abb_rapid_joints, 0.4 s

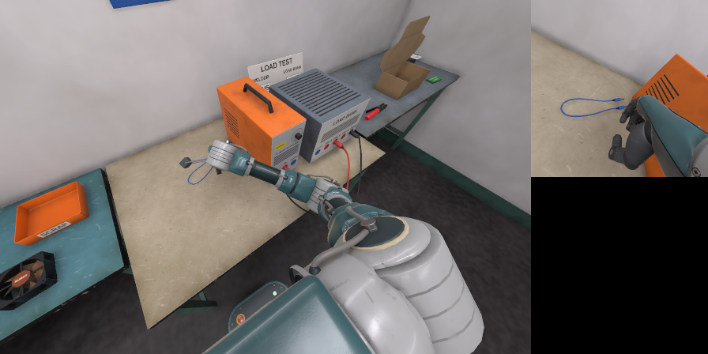R joints 32 30 -40 104 10 -80 58, 594 -117 123, 13 6 -99, 96 -24 11, 12, tips 17 28 107, 18 66 108, 6 44 75, -10 40 66, -21 39 60. Torso joints 768. Base. Head -32 55. Camera 115 -42 679, 49 -31 -82, -53 -85 0
MoveAbsJ [31.6,29.7,-40.1,104.4,10.1,-79.6,57.5], vmax, fine, tool0;
g_MoveTo 12.1;
Set_thumb [17.2,27.8,106.7];
Set_index [17.7,65.9,107.7];
Set_middle [6.3,43.8,74.6];
Set_ring [-9.8,40.1,66.2];
Set_little [-21.3,39.2,59.6];
Set_torso [768.4];
Set_base [0.0,0.0,0.0];
Set_head [-32.2,54.7];

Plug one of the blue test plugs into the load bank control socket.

MoveAbsJ [30.3,19.6,-36.0,95.2,-2.7,-69.4,29.3], vmax, fine, tool0;
g_MoveTo 12.0;
Set_thumb [17.3,28.3,106.2];
Set_index [17.7,66.1,108.0];
Set_middle [6.2,43.4,74.6];
Set_ring [-9.8,40.2,66.9];
Set_little [-21.0,38.4,59.6];
